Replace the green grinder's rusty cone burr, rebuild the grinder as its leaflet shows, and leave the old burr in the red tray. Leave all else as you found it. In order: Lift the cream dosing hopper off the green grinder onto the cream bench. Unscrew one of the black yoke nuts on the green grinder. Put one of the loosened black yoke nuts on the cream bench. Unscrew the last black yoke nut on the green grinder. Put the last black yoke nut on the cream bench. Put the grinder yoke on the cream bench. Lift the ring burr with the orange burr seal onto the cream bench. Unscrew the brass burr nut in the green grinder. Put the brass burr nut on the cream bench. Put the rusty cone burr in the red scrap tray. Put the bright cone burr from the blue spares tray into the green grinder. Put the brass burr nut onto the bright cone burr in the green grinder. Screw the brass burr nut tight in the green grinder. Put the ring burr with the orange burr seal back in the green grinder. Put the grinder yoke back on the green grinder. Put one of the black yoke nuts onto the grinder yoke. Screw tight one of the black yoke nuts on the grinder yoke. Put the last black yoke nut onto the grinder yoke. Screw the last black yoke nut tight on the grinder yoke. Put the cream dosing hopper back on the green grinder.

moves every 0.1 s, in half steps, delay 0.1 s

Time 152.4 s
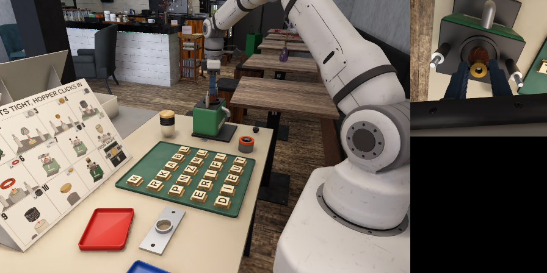C528 R508584503500600500480500402028e545490425

R500500500500610500483
R500500500500570500500
R500498500500526500500
hold
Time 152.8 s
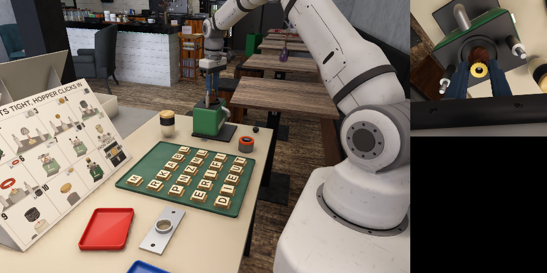C528 R508584503500600500433500426021e545490425

hold
hold
R500498500502494501500
R500498500502456501500
R500498500500412500500
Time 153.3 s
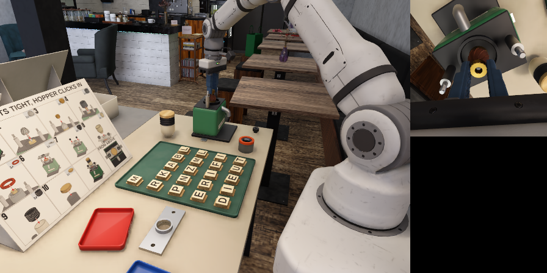C528 R508584503500600500437500422021e545490425

R500498500500390500500
R500498500500384500500
R500498500501384498500
R500498500501386498500
